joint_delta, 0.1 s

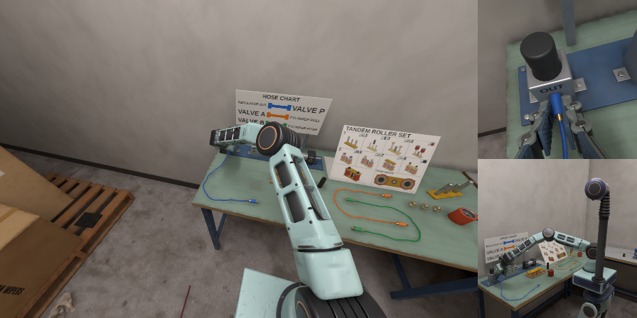R joints -20 70 36 65 -93 46 -89, 713 391 66, 65 1 -76, 2 -100 0, 14. Torso joints 428. Base. Head 14 45. Camera 0 155 717, 69 17 -70, 25 -97 0

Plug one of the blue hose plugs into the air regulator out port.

R499501501497502501497510 B500500500 E499500
